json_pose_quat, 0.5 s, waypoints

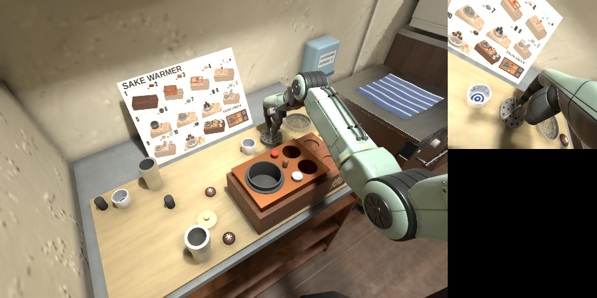R 184 -658 74, 0 0 -100, 23 -97 0, 0, tips 19 44 148, 22 69 150, 8 52 82, -13 49 73. Base. Camera 391 -29 651, -3 -69 -72, -99 11 -7
{"arm": {"position": [0.184, -0.658, 0.074], "rotation": [0.001, -0.993, -0.117, -0.001], "gripper": 0.000, "thumb": [0.019, 0.044, 0.148], "index": [0.022, 0.069, 0.150], "middle": [0.008, 0.052, 0.082], "ring": [-0.013, 0.049, 0.073]}, "base": [0.000, 0.000, 0.000]}

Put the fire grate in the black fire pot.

{"arm": {"position": [0.195, -0.626, 0.165], "rotation": [0.000, -0.965, -0.261, -0.002], "thumb": [0.021, 0.061, 0.143], "index": [0.024, 0.053, 0.144], "middle": [0.008, 0.053, 0.078], "ring": [-0.013, 0.050, 0.069]}}
